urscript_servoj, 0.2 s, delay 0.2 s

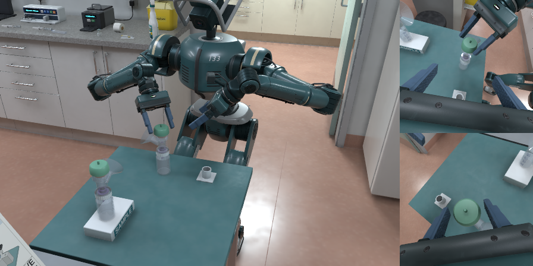R joints 71 27 -58 116 -115 79 24, 457 21 186, 38 55 -74, 82 -57 0, 68. L joints 85 65 -65 114 -62 67 -30, 430 151 244, 16 -72 -68, -98 -21 -1, 110. Torso joints 314. Base. Camera 1380 645 796, -77 -40 -50, -46 89 0
servoj([1.2327, 0.4759, -1.0176, 2.0204, -2.0041, 1.3774, 0.4222]) # right
rq_move(98) # right
servoj([1.4813, 1.1342, -1.1401, 1.9862, -1.0753, 1.1706, -0.5156]) # left
rq_move(0) # left
set_torso([0.314])
set_base([0.000, 0.000, 0.0000])

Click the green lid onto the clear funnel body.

servoj([1.2518, 0.5046, -0.9874, 2.0568, -1.9619, 1.4060, 0.4332]) # right
rq_move(93) # right
servoj([1.4811, 1.1343, -1.1401, 1.9871, -1.0758, 1.1703, -0.5149]) # left
